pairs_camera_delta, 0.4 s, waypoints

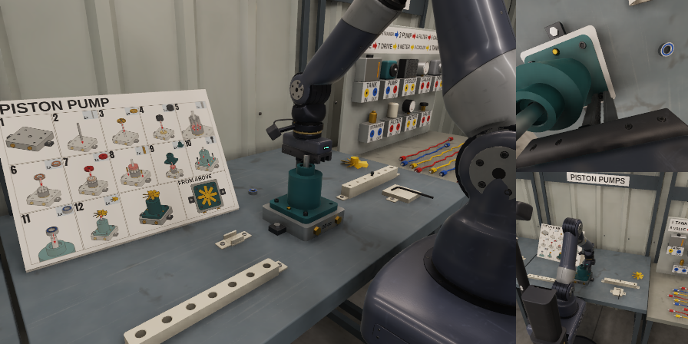R 108 33 776, -1 94 34, -64 -27 72, 8. Base. Camera 352, 1 -94 -34

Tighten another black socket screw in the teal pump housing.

position x=-2 y=-1 z=+1 rotation rx=+0.4 ry=-37.6 rz=-13.7 grip=+15 | base forward=+0 left=+0 turn_left=+0.0
